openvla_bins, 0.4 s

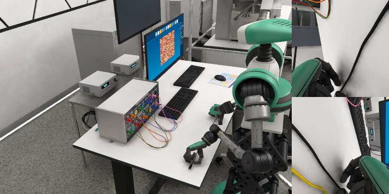R 483 136 1839, 40 45 80, -81 -25 54, 6, tips 17 32 106, 18 63 108, 6 43 74, -10 41 66, -21 39 60. L 247 363 1453, -18 96 -22, 94 10 -32, 5, tips 17 -32 106, 18 -62 108, 6 -43 74, -10 -40 66, -22 -39 60. Base. Camera 1031, -6 -88 -48

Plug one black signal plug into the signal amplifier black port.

128 128 127 128 128 128 0 128 128 128 128 126 128 128 128 128 128 128 128 128 128 128 128 128 127 128 128 128 0 128 128 128 129 130 128 128 128 128 128 128 128 128 128 128 128 128 128
